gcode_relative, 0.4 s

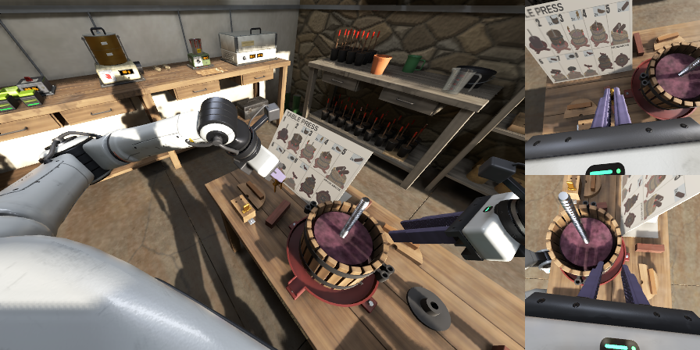R 458 -176 244, 26 38 -89, 83 -55 0, 39. L 490 141 263, 50 -28 -82, -49 -87 0, 7. Base. Camera 144 34 616, 65 30 -70, 42 -91 0

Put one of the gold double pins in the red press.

T1 G91 G1 X64.2 Y-38.1 Z-47.8 A0.6 B0.2 C4.4 S46.5
T2 G91 G1 X-1.2 Y-83.7 Z22.7 A0.1 B0.1 C-0.4 S0.0
